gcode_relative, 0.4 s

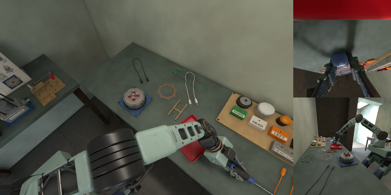R 557 -483 23, 7 -79 -61, 99 10 -1, 31. Base. Camera 316 -253 689, 35 41 -84, 66 -75 -9

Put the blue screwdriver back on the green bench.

G91 G1 X0.1 Y-0.1 Z-0.5 A-0.5 B-0.1 C0.0 S52.0
